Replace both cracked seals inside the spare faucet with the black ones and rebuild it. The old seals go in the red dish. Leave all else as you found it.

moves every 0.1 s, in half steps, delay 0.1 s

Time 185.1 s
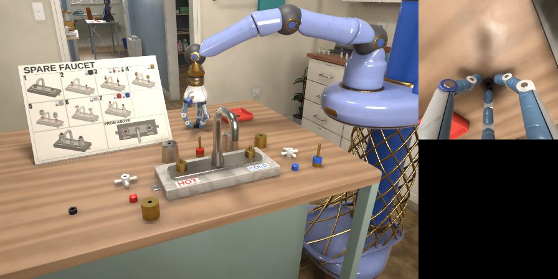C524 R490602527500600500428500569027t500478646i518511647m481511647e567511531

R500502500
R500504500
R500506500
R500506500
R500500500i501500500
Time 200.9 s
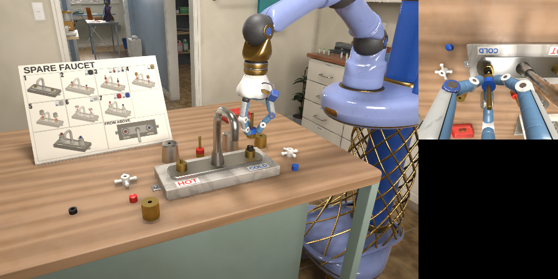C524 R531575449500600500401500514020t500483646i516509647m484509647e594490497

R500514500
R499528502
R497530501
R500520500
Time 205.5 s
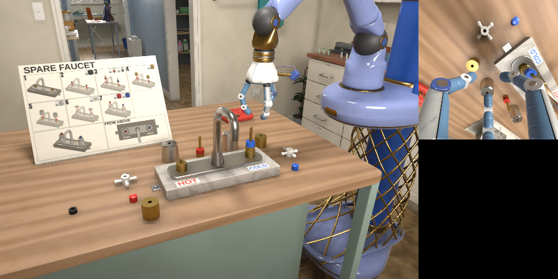C524 R542575479500600500435500424049t500468647i528516646m472516646e599468518

R518560548501430498500
R511556531501430498500
R507546517502428501500
R503530506502428501500
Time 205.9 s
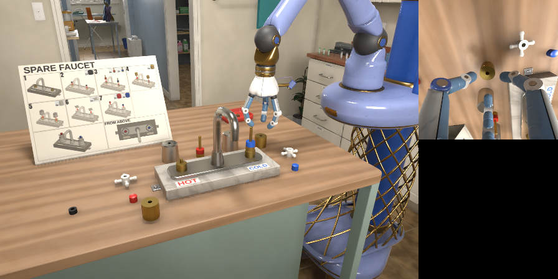C524 R544586486500600500482500402049t500468647i528516646m472516646e594470522

R501518503500434500500
R499508502500460500500
R500502500500486500500
hold
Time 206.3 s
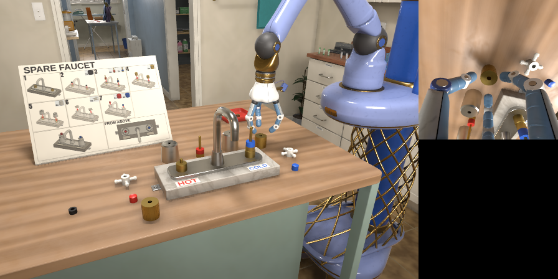C524 R545589487500600500514500401049t500468647i528516646m472516646e592471524

hold
hold
R500512500
R500526500
R500534500
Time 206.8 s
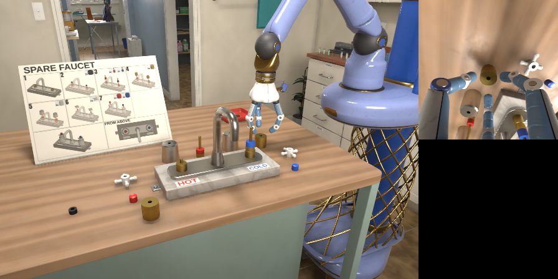C524 R545591486500600500514500401049t500468647i528516646m472516646e590473524

R500534500
R500524500
R500516500
hold
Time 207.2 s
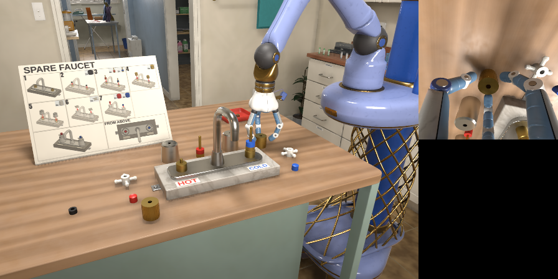C524 R544597486500600500513500401049t500468647i528516646m472516646e588476522

R500502500
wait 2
Rt500505500i496498500m504498500
hold
Rt500505500m504498500
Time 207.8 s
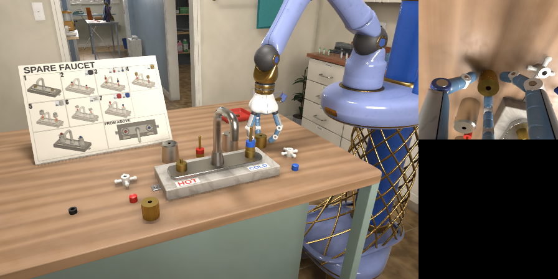C524 R544597486500600500513500401045t500470647i526515646m473515646e588476522

Rt500505500i496498500m504498500
Rt500505500i496498500m504498500
Rt500505500i496498500m504498500
Rt500500499i499499500m499500500
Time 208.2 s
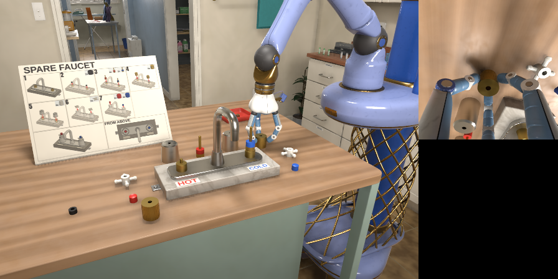C524 R544597486500600500513500401036t500475647i522513647m477513647e588476522

Rt500505498i495496498m506496498
Rt500510496i488493495m513492495
Rt500513495i486492493m515491493
Rt500510496i489494495m511493495
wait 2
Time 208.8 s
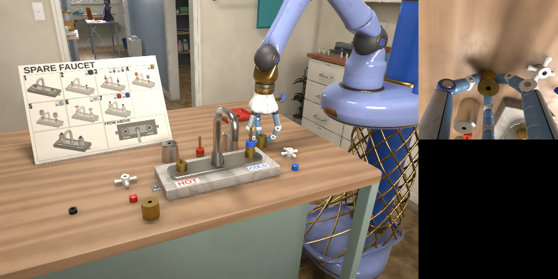C524 R544597486500600500513500401033t500476646i521512646m478513646e588476522

R500488500
R500474500498498499500
R499454497500480500500
R498438492500460500500
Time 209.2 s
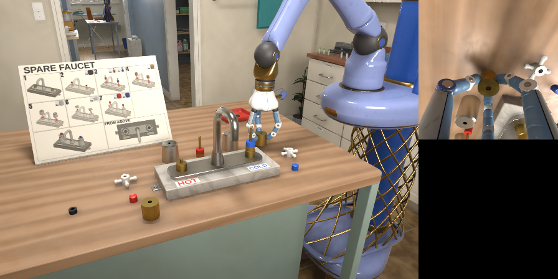C524 R544592486500600500519500402033t500476646i521513646m478513646e590473524

R492424480501450498500t500510496i489493495m514493494
R487416466501450498500t500512496i487492494m515492493
R481414447500450500500t500513495i485491493m517491492
R477418433500450500500
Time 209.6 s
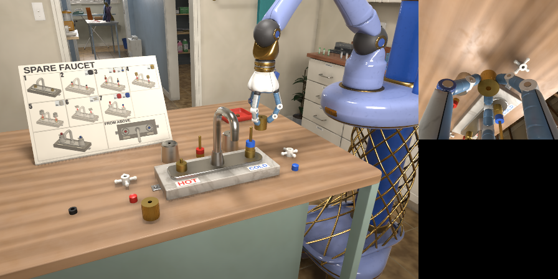C524 R542575479500600500554500416033t500477646i521512646m478513646e592470526

R472428421500450500500m516490492
R470440416500450500500
R470456416500450500500
R473470420500450500500
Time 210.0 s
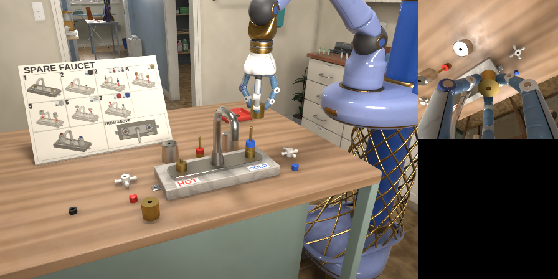C524 R535562462501600501581500441033t500477646i521513646m478513646e588477519

R477486433500450500500
R482498449499450502500
R489506469499450502500
R494510486499452502500
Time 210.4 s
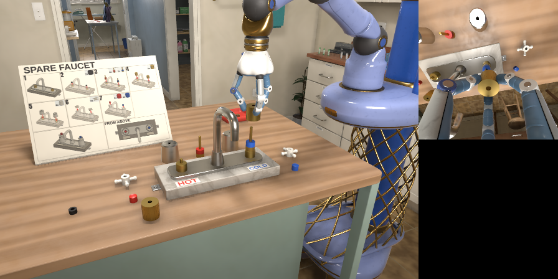C524 R532561450501600501597499475033t500477646i521513646m478513646e584488511

R498506495499470502500
hold
R500498500
hold
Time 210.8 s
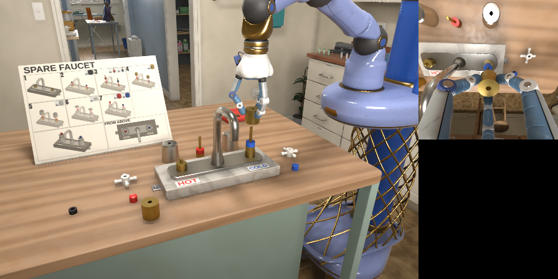C524 R531562449500600501599500488033t500477646i521513646m478513646e584489511

hold
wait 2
R500514500
R500528500
R497538501
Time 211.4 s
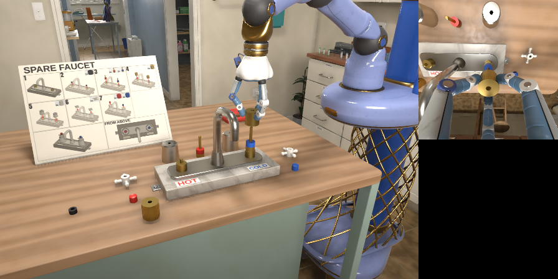C524 R531565449500600501599500488033t500477646i521513646m478513646e583490510

R497538501
R500532500
R500520500
R500508500
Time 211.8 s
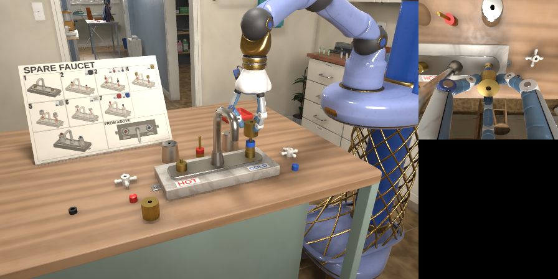C524 R531572449500600501599500488033t500477646i521513646m478513646e582493510

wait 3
R500498500
R500500500
R500504500
R500506500
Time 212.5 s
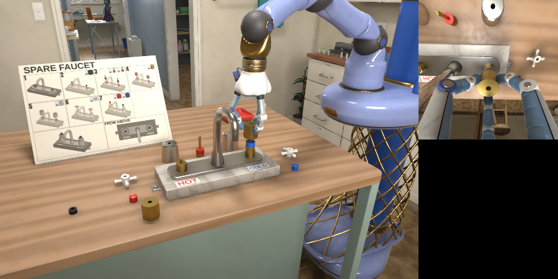C524 R531573449500600501599500488033t500477646i521513646m478513646e582493510

R500508500
R500510500
R500510500
R500508500
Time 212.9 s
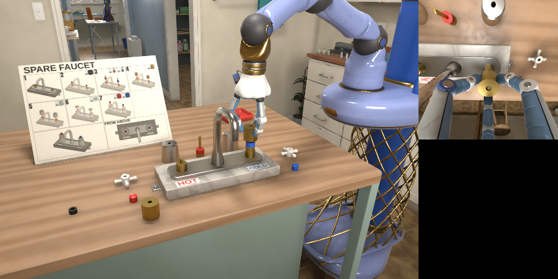C524 R531575449500600501599500488033t500477646i521513646m478513646e581494510

R502508501
R502508501
R499508502
R499508502
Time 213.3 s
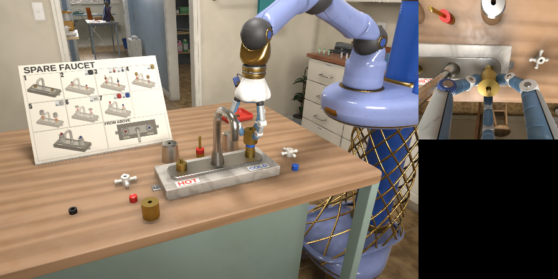C524 R531577449500600501599500488033t500477646i521513646m478513646e581494510

R500508500
R500510500m517491492
R500510500
R500508500
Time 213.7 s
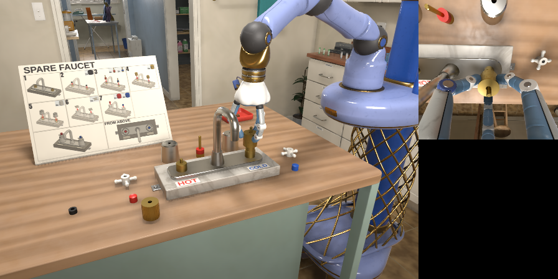C524 R531580449500600501599500488033t500477646i521513646m478513646e581495509

R502508501
R502510501
R500510500
R500508500
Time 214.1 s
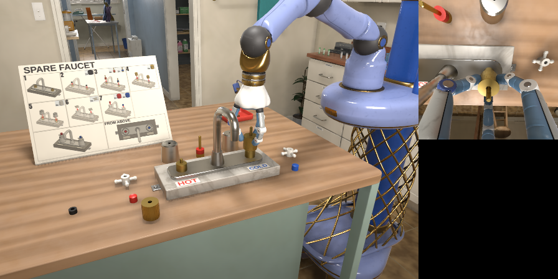C524 R531582449500600501599500488033t500477646i521513646m478513646e580496509

R500508500
R499508502
R499506502
R500498500
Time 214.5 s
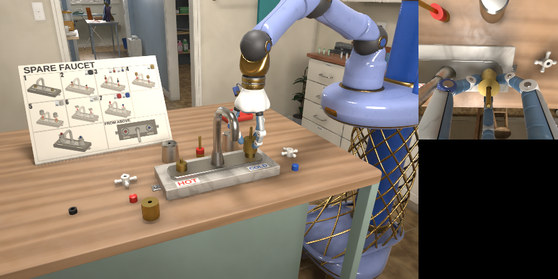C524 R531584449500600500599500488032t500477646i521513646m478513646e580497509

hold
hold
hold
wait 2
R499500502500506500500
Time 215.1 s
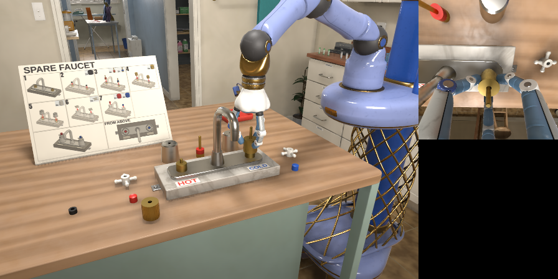C524 R531583449500600501599500488032t500477646i521513646m479513646e580497509

R499500502498544499500
R500500500498586499500
R500500500500606500500
R500498500500608500500
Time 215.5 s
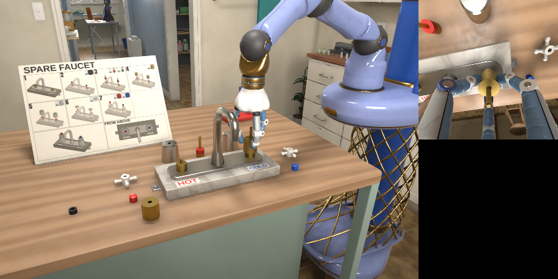C524 R531584449500600500586500449033t500477646i522513646m479513646e582496508

R498498499500608500500
R498498499498610499500
R498498499498610499500
R498498499499608502500t500512495i483491492m514490493
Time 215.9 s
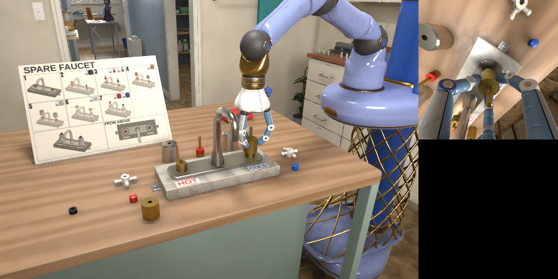C524 R531584450501600500532500405032t500477646i522512646m480513646e584495505

R499498497499608502500
R498498499500610500500
R498498499498610499500
R498498499497608501500
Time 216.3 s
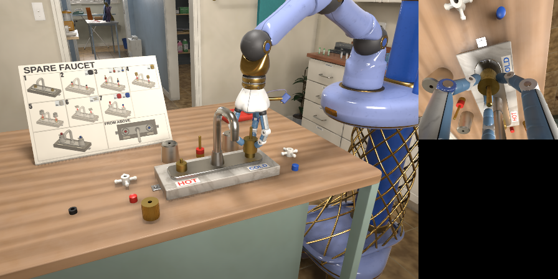C524 R531584450500600500445500417033t500476646i522511646m479512646e587494501

R498498499499608502500i483493492m514492493
R498498499500610500500
R498498499500610500500
R498498499499608502500
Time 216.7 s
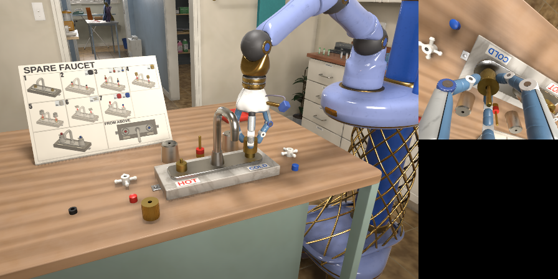C524 R531584449500600500402500482032t500476647i521512646m479512646e590494498

R498498499499608502500
R498498499497610501500
R498498499499610502500
R498498499500602500500
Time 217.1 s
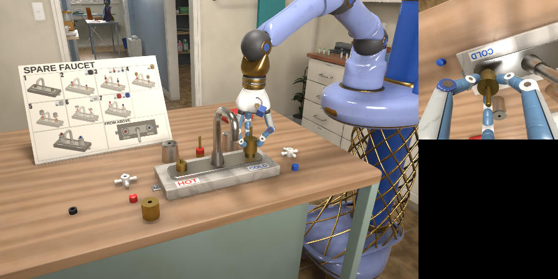C524 R531584449500600500419500559032t500476646i520512646m478512646e593494494

R498498499500564500500
Ri486491493m516492493
hold
R499498502499500502500
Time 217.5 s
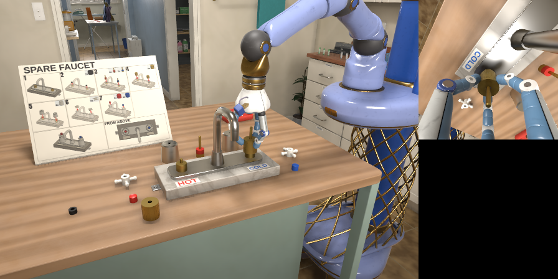C524 R531584449500600500448500585032t500476646i520513646m478512646e594495493

hold
hold
R497498501500496500500t500510496i489493495m513494495
R499498502500492500500t500503499i496497499m504498499
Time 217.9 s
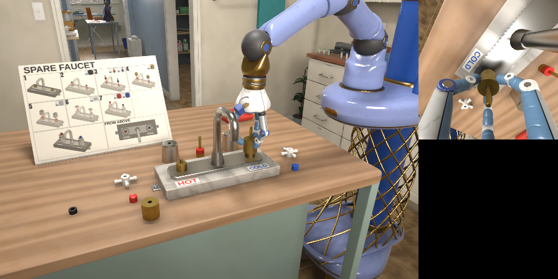C524 R531584449500600500448500585032t500476646i520513646m478512646e594494493

R499498502502490501500t500499500i501500500m500501500
R500498500502482501500t500499500i501500500m499501500
R500500500500448500500t500499500i502501500m499502500
R500500500500410500500t500498500i502501500m498501500
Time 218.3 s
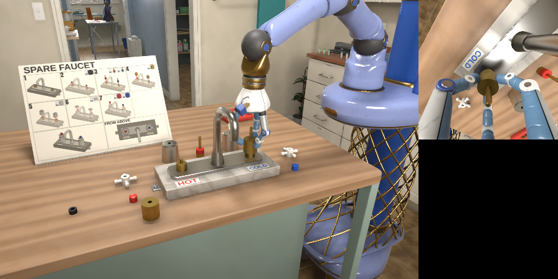C524 R531583449499600500437499578036t500474647i521513646m476513647e593494494

R499500502500392500500t500496500i503502500m497502500
R499500502502388501500
R500500500502388501500m499501500
R500498500501390498500t500499500i502500500
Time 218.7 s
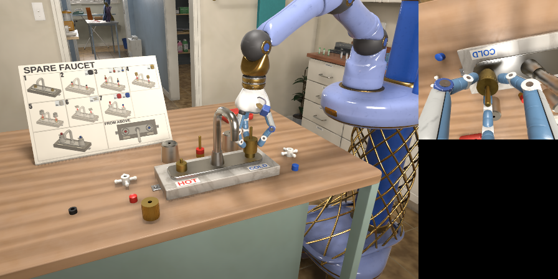C524 R531584450499600500401499510043t500471647i524515646m473514647e591493498

R500498500501390498500
R500500500500388500500
R500500500500388500500i501500500
R499500502500390500500m500501500
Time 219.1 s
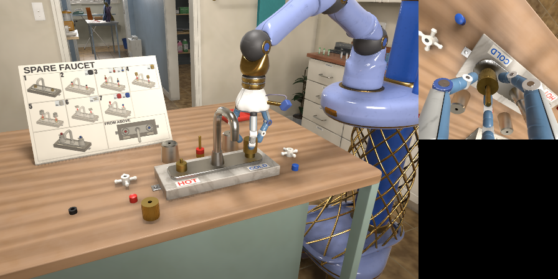C524 R531584449500600500419500442044t500470647i525515646m473515647e588493500

R500500500502390501500
R500500500502388501500
R500500500502388501500
R499500502500388500500
